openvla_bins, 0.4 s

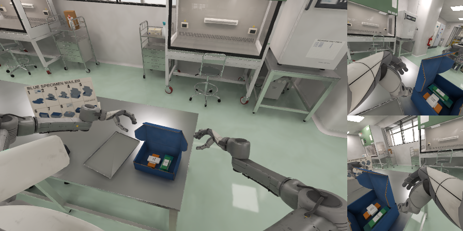R 128 141 898, -75 44 50, -2 -77 63, 52, tips 13 17 134, 25 85 135, 6 85 135, -11 86 131. L -252 60 976, 64 73 23, -56 65 -52, 50, tips 13 -18 134, 25 -84 136, 7 -84 136, -12 -85 131. Base. Camera 894, 3 -75 -66

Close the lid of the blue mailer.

129 121 134 127 113 94 147 127 125 128 128 131 128 128 130 128 128 130 128 133 122 134 134 144 161 147 127 132 128 128 124 128 128 124 128 128 125 128 128 128 128
